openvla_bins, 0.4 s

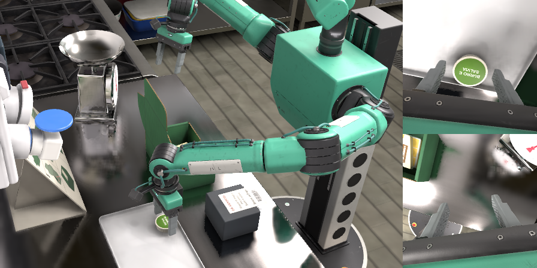R -109 -225 1795, -22 87 43, -78 -42 45, 70. L -98 233 1488, -4 80 60, -48 -55 69, 77. Base. Camera 1115, 5 -80 -60

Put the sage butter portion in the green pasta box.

128 128 128 128 128 128 162 128 132 131 128 128 128 178 128 128 128
